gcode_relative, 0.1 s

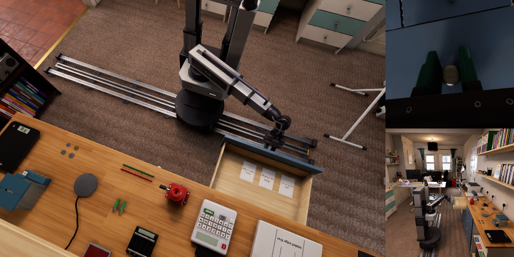R 395 524 64, 64 -1 -76, 1 100 0, 26. Base. Camera 827 221 1094, -36 -12 -92, -36 93 2

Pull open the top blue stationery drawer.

G91 G1 X0.3 Y0.0 Z1.0 A0.1 B-0.2 C0.0 S45.6
